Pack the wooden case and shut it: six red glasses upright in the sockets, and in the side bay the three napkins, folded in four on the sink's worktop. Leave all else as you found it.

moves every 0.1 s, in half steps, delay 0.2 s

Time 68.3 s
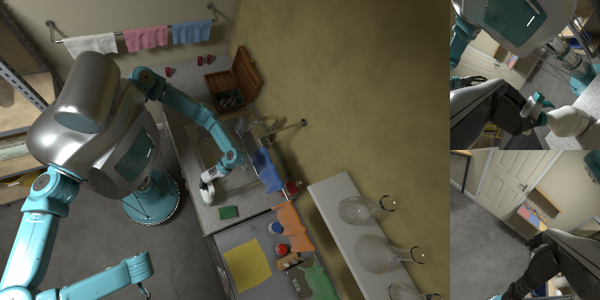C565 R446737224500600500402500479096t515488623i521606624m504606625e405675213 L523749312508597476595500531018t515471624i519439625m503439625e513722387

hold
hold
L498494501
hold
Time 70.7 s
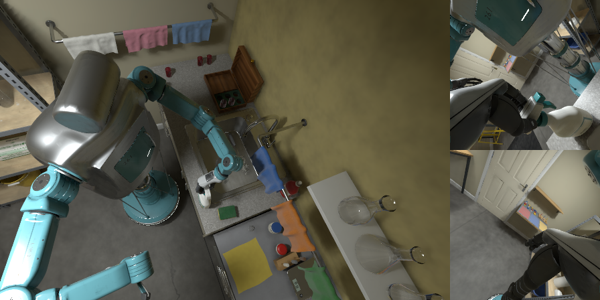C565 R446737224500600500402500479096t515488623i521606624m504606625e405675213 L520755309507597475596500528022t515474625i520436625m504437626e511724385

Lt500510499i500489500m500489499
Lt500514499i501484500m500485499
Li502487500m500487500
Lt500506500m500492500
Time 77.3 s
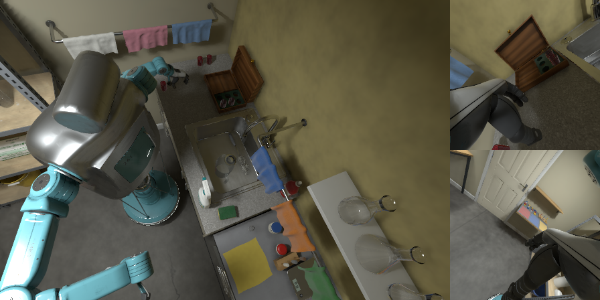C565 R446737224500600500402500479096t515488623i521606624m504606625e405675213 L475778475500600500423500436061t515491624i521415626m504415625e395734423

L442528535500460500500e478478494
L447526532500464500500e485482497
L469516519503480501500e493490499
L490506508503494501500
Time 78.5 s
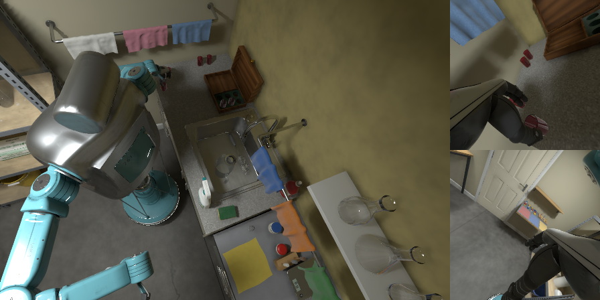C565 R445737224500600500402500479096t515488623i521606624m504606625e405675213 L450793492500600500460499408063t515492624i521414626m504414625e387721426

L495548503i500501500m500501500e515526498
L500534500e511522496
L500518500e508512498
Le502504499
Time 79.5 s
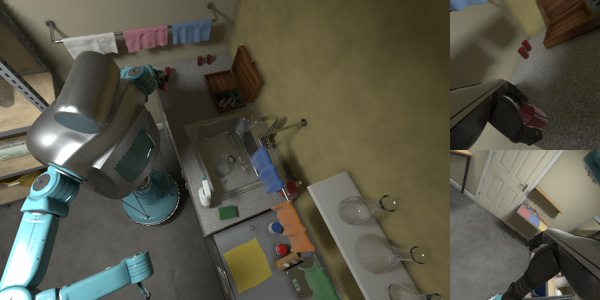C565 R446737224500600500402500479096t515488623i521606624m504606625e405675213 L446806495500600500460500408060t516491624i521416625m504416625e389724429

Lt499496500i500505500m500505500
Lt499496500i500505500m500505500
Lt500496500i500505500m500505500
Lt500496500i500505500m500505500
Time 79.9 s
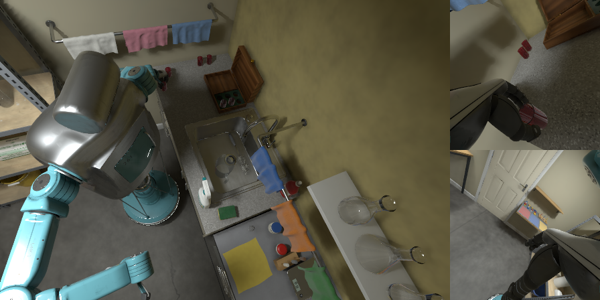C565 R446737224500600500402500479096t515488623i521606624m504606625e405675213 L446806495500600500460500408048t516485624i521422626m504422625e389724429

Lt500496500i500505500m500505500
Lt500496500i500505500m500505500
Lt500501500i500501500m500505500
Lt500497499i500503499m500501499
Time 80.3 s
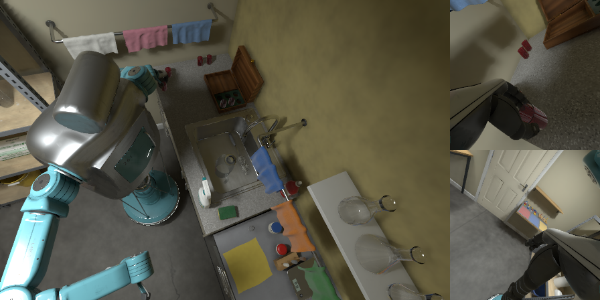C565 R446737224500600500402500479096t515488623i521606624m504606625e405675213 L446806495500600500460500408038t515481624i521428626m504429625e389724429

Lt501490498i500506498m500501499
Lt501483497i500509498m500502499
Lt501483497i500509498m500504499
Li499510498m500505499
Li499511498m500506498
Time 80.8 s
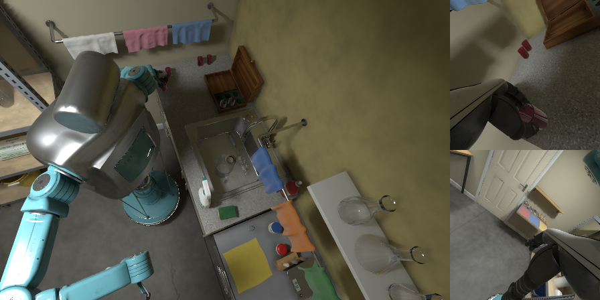C565 R446737224500600500402500479096t515488623i521606624m504606625e405675213 L446806495500600500460500408035t515479624i521429625m504429625e389724429

hold
Lt501487498i500509498m500505499
hold
Lt501490498i500507498m500504499
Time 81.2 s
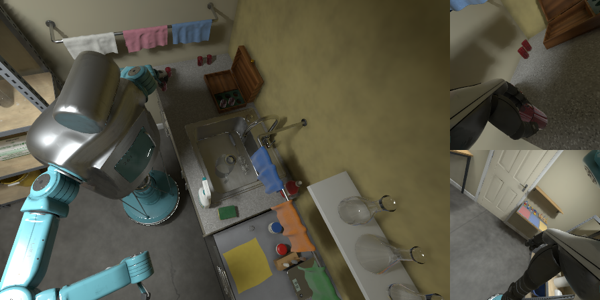C565 R446737224500600500402500479096t515488623i521606624m504606625e405675213 L446806495500600500460500408035t515479624i521430625m504430625e390724429

L500498500t501489498
L502482499
L506464499
L524448498
L546440497e505510497
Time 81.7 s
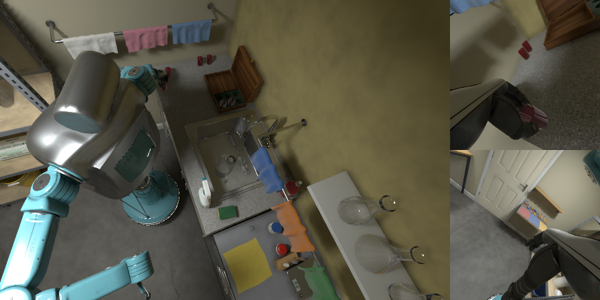C565 R446737224500600500402500479096t515488623i521606624m504606625e405675213 L446803495500600500460500408035t515480624i521430625m504430625e389723429

L571440495e522540495
L585444492500498500500t501487498i499508499e535542510
L595450493t501485497i499509498
L598460496t501484497i499510498m501505499
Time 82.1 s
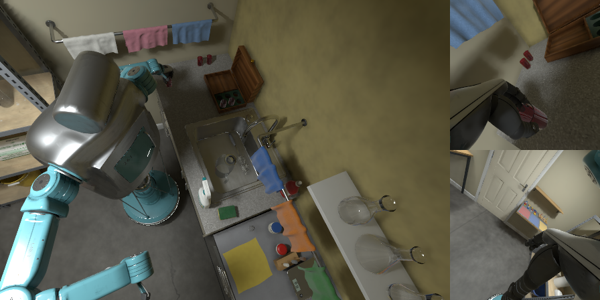C565 R445737224500600500402500479096t515488623i521606624m504606625e405675213 L457791494500600500461500408035t515480624i521430625m504430625e390725428

L604478493
L608490493
L608496493m500505498
L609498494
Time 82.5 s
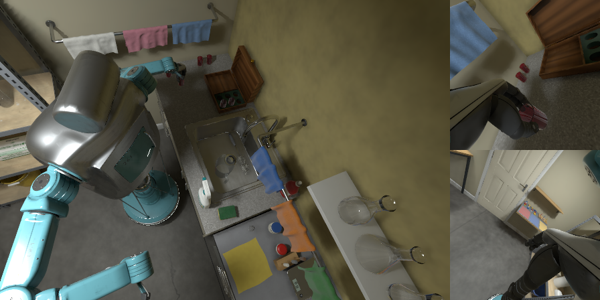C565 R445737224500600500402500479096t515488623i521606624m504606625e405675213 L479784493500600500461500408035t515479624i521430625m504430625e401732436

L606498494
L606498494e591516536
L608498493e594510533
L608498493e597508526
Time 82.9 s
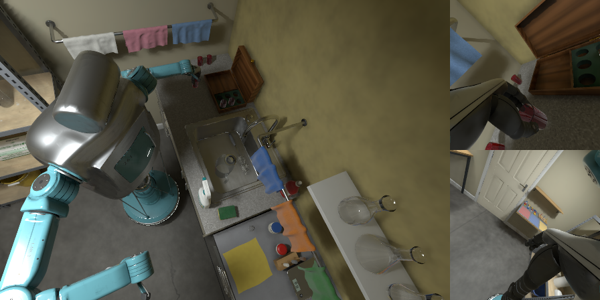C565 R446737224500600500402500479096t515488623i521606624m504606625e405675213 L501784492500600500461500408035t515479624i521430625m504430625e420739445

L608496493e599504518
L606496494e599498514
L606498494
L606498494
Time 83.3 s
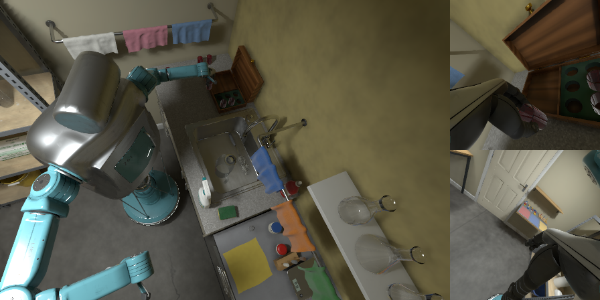C565 R446737224500600500402500479096t515488623i521606624m504606625e405675213 L524783490500600500461500408035t515479624i521430625m504430625e441740451

L604498493
L595502493
L575518495
L554536498
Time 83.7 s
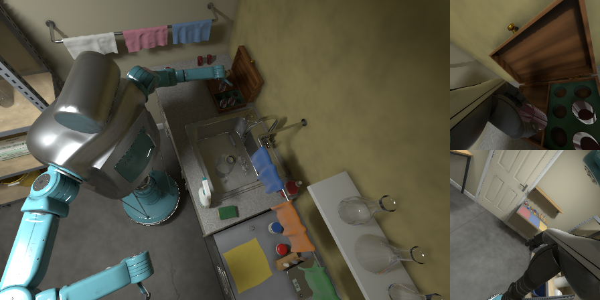C565 R446737224500600500402500479096t515488623i521606624m504606625e405675213 L546783489499600500462500408035t515479624i521430625m504430625e463738451

L528548496
L510548497
L501540497
L499528498
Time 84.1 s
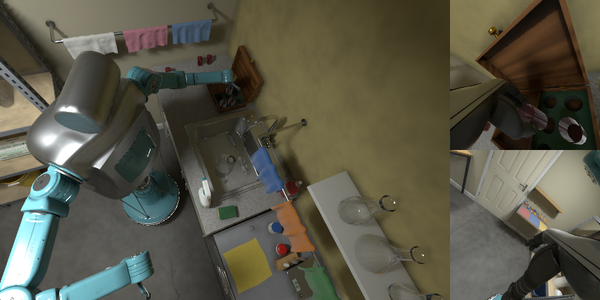C565 R446737224500600500402500479096t515488623i521606624m504606625e405675213 L556791489499600500462500408035t515479624i521430625m504430625e476736447

L500514500
L500506500
hold
hold
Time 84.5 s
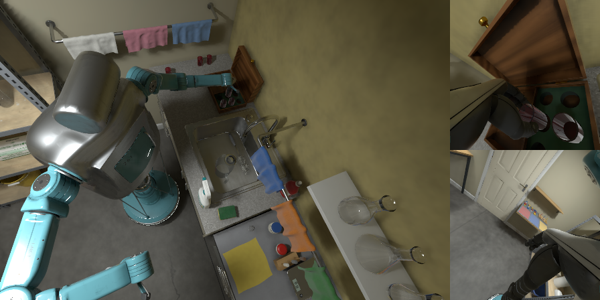C565 R446737224500600500402500479096t515488623i521606624m504606625e405675213 L556796488500600500461500408035t515479624i521430625m504430625e477738445

L499502498
L498506497
L499510498
L499514498
L500514500
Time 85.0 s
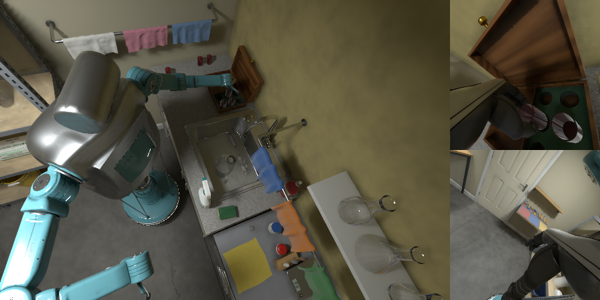C565 R446737224500600500402500479096t515488623i521606624m504606625e405675213 L556796488500600500461500408035t515479624i521430625m504430625e476738445

L500514500
L500514500
L500516500
L500516500
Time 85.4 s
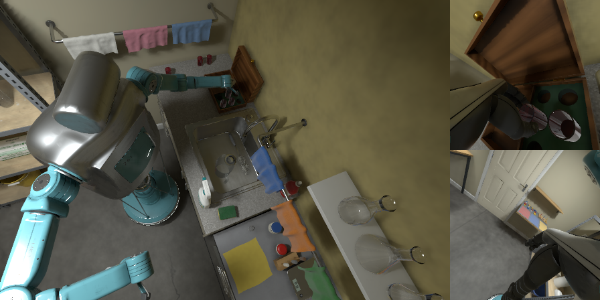C565 R446737224500600500402500479096t515488623i521606624m504606625e405675213 L556799488500600500461500408035t515479624i521430625m504430625e477738444

L500516500
hold
hold
L500500500
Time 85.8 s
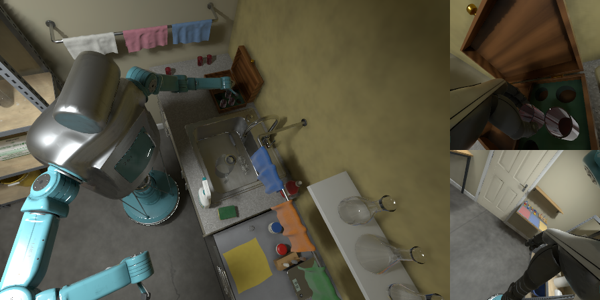C565 R446737224500600500402500479096t515488623i521606624m504606625e405675213 L556803488500600500461500408035t515479624i521430625m504430625e478739443

hold
Lt501488498i500508499m500504499
Lt500496500i500503500m500501500
Lt500501500i500499500m500499500
Lt500501500i500499500m500499500
Lt500501500i500498500m500498500
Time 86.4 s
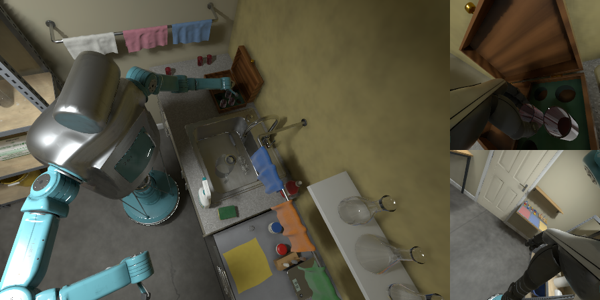C565 R446737224500600500402500479096t515488623i521606624m504606625e405675213 L556803488500600500461500408035t515480624i521429626m504430625e478739443

Lt500502500i500498500m500497500
Lt500505500i500493500m500493500
Lt500507500i500491500m500491500
Lt500505500
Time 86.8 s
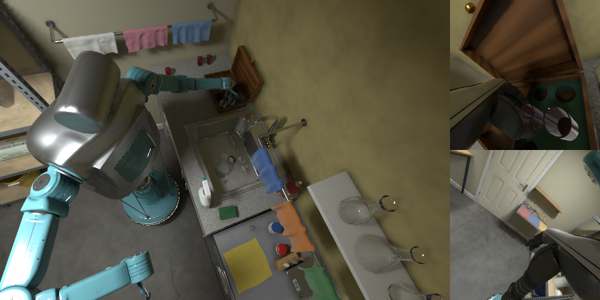C565 R446737224500600500402500479096t515488623i521606624m504606625e405675213 L556803488500600500461500408040t515482625i521427626m504427625e478739443

hold
hold
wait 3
L500482500
L497464499t501501500m500499500
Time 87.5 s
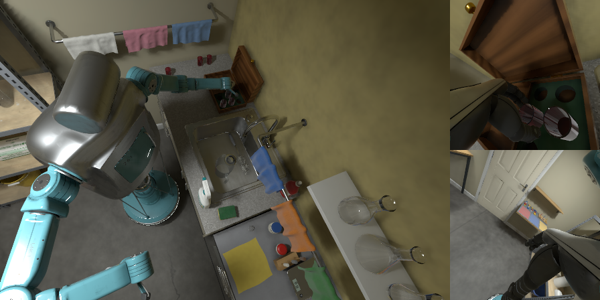C565 R446737224500600500402500479096t515488623i521606624m504606625e405675213 L556803488500600500461500408054t515488625i521419626m504418625e478739443

L480448502500498500500
L459442504500496500500t500502500i500498500m500498500e448496534
L433448507500490500500t500502500m500498500
L414460509500486500500t500502500i500497500
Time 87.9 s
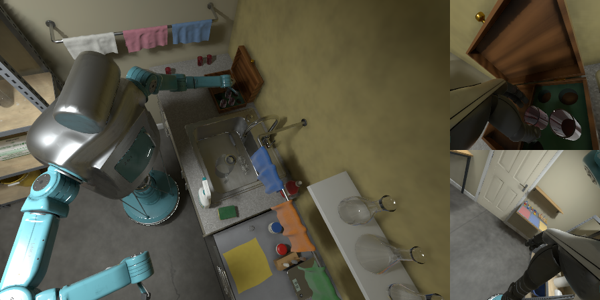C565 R446737224500600500402500479096t515488623i521606624m504606625e405675213 L555797488500600500462500408055t515488625i521418626m504418625e475739445

L400480514498482501500t500502500
L396492519498480501500m500499500
L396504523501476502500
L397508525501474502500t500501500m500499500
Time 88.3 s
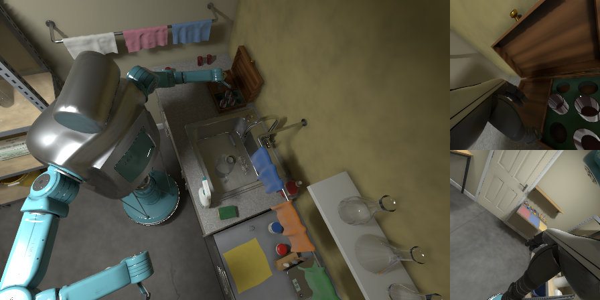C565 R446737224500600500402500479096t515488623i521606624m504606625e405675213 L538788490501600500470500404059t515490625i521416626m504416625e458740450

L397510525498474501500e429506491
L397510525500476500500i500499500m500499500e431502490
L397510525501476502500e434502484
L399510524501476502500t500501500e439500481
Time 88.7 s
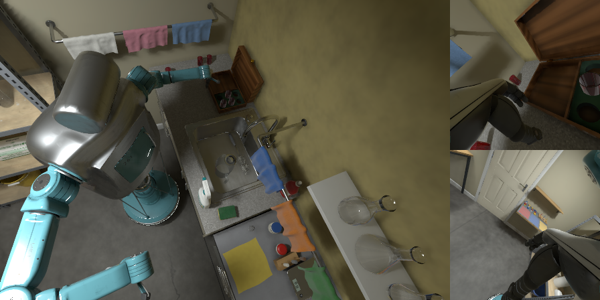C565 R446737224500600500402500479096t515488623i521606624m504606625e405675213 L516789495501600500488500401061t515491625i521415626m504415625e442742448

L399508524500474500500e441498480
L399510524500474500500m500499500e443498479
L399510524498476501500
L399510524499476503500t500501500i500499500
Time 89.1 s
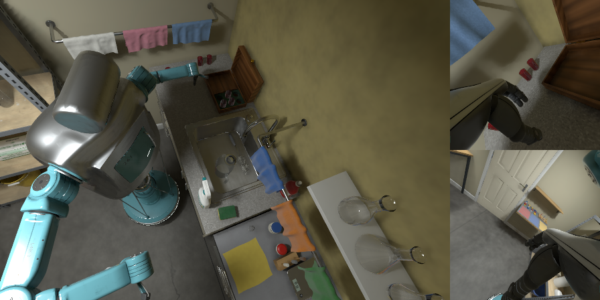C565 R446737224500600500402500479096t515488623i521606624m504606625e405675213 L492791501501600500508500400062t515492625i521415626m504415625e425742443

L400510530501478502500
L409510534500480500500
L444506522500488500500
L479502507
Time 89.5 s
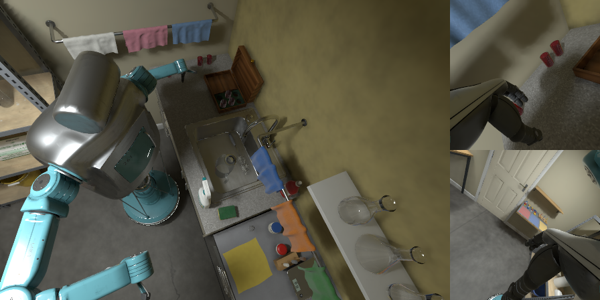C565 R446737224500600500402500479096t515488623i521606624m504606625e405675213 L473793506500600500523500403063t515492625i521414626m504414625e418741440

L498500501
hold
hold
hold
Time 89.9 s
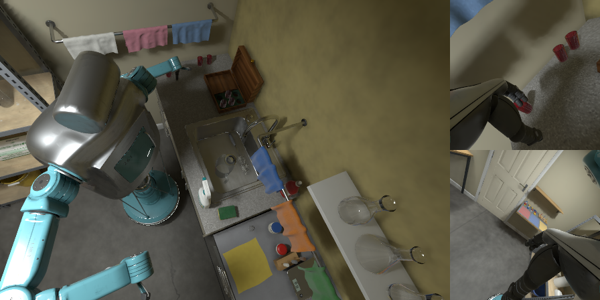C565 R446737224500600500402500479096t515488623i521606624m504606625e405675213 L466794509500600500528500404064t515492625i521414626m504414625e415741439

L473506529500498500500e492486511
L445514558
L435518573
L443522566t500499500i500501500m500501500
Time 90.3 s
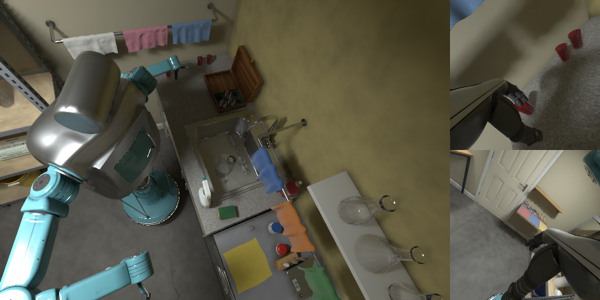C565 R446737224500600500402500479096t515488623i521606624m504606625e405675213 L462794513500600500529500404064t515492625i521414626m504414625e414740440

L460530552t500497500
L474538535t500499500
L487538518t500498500m500501500
L497532506t500493500i500505500m500504500
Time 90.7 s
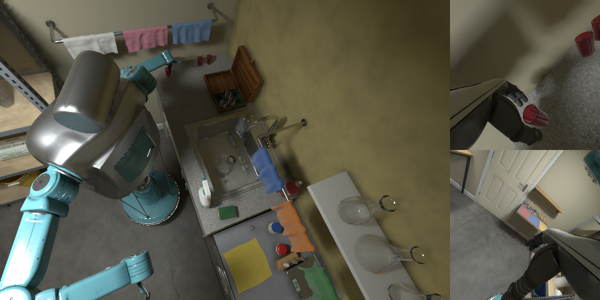C565 R446737224500600500402500479096t515488623i521606624m504606625e405675213 L452800525500600500529499404062t515491625i521414626m504415625e415736444

L501518502t500499500i500500499m500501500
L500506500t500493500i500504500m500503500
Lt500503500i500498500m500499500
Li500499500
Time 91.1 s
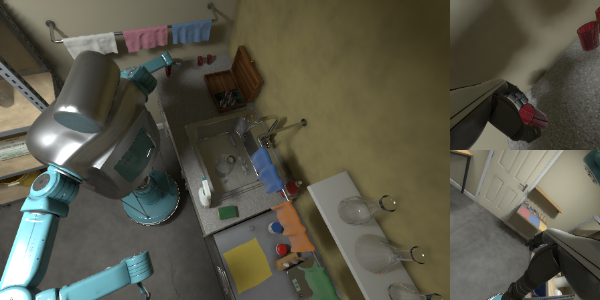C565 R446737224500600500402500479096t515488623i521606624m504606625e405675213 L451806527500600500529500404056t515488625i521417625m504417625e418738444

Lt500499500i500503500m500503500
Lt500496500i500505500m500505500
Lt500496500
Lt500496500i500505500m500505500
Lt500496500i500505500m500505500
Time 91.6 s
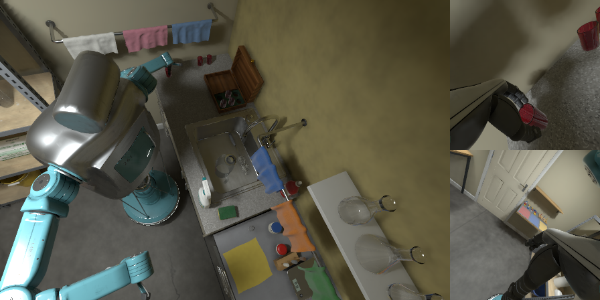C565 R446737224500600500402500479096t515488623i521606624m504606625e405675213 L451806527500600500529500404053t515487625i521419626m504419625e418738444

Li500505500m500505500
Lt500496500i500506500m500505500
Lt500495500i500506500m500505500
Lt500495500i500506500m500505500
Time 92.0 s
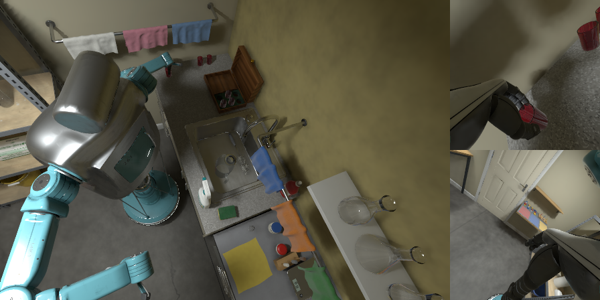C565 R446737224500600500402500479096t515488623i521606624m504606625e405675213 L451806527500600500529500404042t515482625i521425626m504425625e418738444

Lt500500499i500501500m500505500
Lm500502500
Lt500491498i500505498m500501499
Lt501484498i500509498m500502499
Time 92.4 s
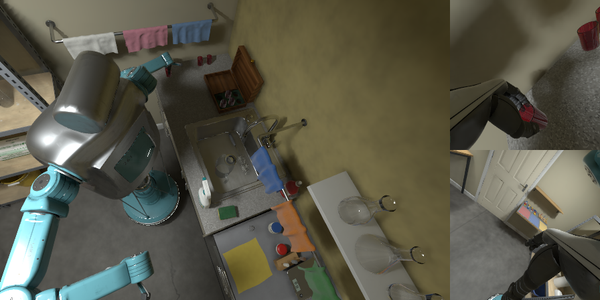C565 R446737224500600500402500479096t515488623i521606624m504606625e405675213 L451806527500600500529500404036t515481625i521429626m504430626e418738444

Lt501482497i500510498m500503499
Lm500505498
Li499511498
Lm501505498
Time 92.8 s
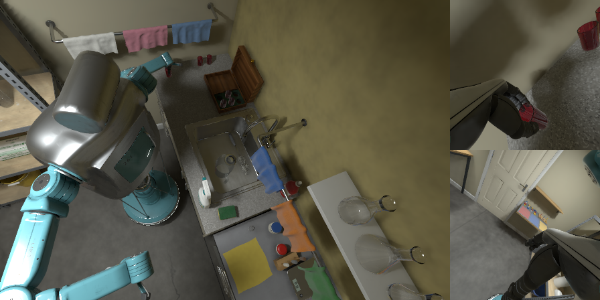C565 R446737224500600500402500479096t515488623i521606624m504606625e405675213 L451806527500600500529500404034t515479624i522429625m504430625e418738444

hold
hold
L505486493
L513474482501498502500
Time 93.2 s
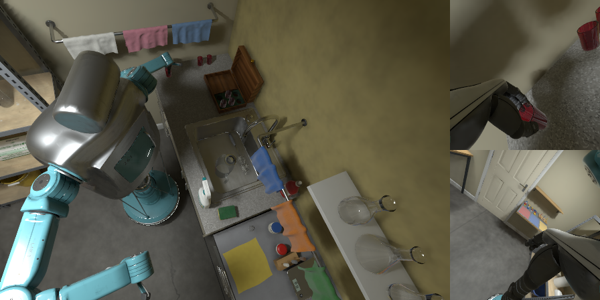C565 R446737224500600500402500479096t515488623i521606624m504606625e405675213 L451806527500600500529500404034t515479624i521429626m504430625e418738444

L528468464
L543470446498500501500i499512497
L561472437498504501500t501483496e495508487
L572474437498508501500
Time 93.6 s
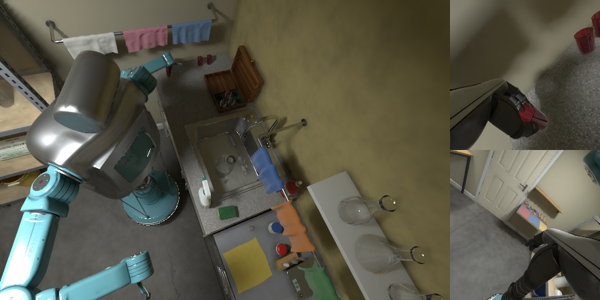C565 R446737224500600500402500479096t515488623i521606624m504606625e405675213 L453801523500600501530501405034t515479624i521429626m504430625e416738442

L584476444500516500500
L593478453499522498500
L596480458498524501500
L597480460498526501500e537502521
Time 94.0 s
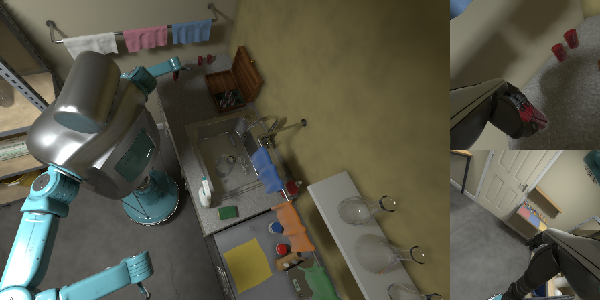C565 R446737224500600500402500479096t515488623i521606624m504606625e405675213 L468796510499600501524501403034t515479624i521430626m504430625e416740440

L595480461500526500500e538500523
L595480461499526498500e543502520
L597480460499526498500e549502518
L597480460499526498500e552500519
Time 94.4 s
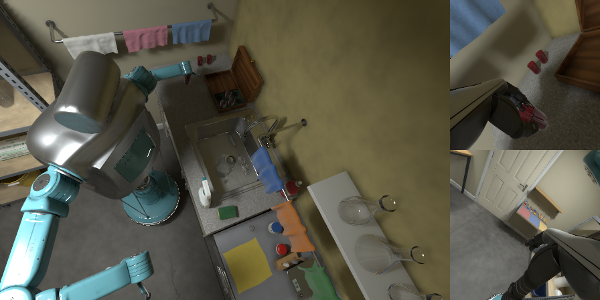C565 R446737224500600500402500479096t515488623i521606624m504606625e405675213 L488792501499600501506501400034t515479624i521430626m504430625e424742444

L595480461500526500500
L596482463498526501500
L597488465498524501500
L599492468499522498500
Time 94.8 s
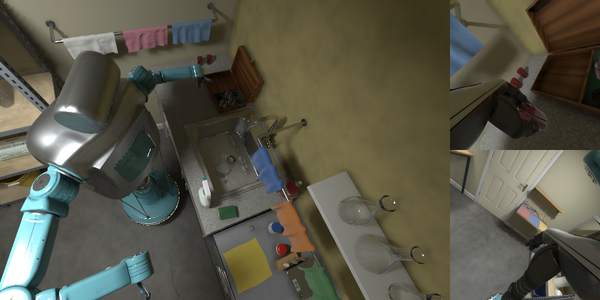C565 R446737224500600500402500479096t515488623i521606624m504606625e405675213 L509787493499600501486501401034t515479624i521430626m504430625e435742447

L596496472499522498500e569492512
L589500476499520498500e567488509
L574514482500516500500
L558528484500512500500
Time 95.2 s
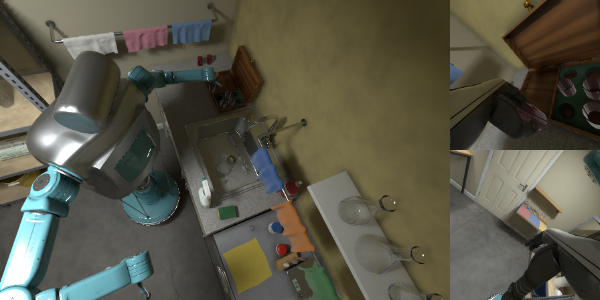C565 R446737224500600500402500479096t515488623i521606624m504606625e405675213 L529786486499600500470500405034t515479624i521430626m504430625e450741450

L534538491
L513542495
L502536499501502497500
L499526498
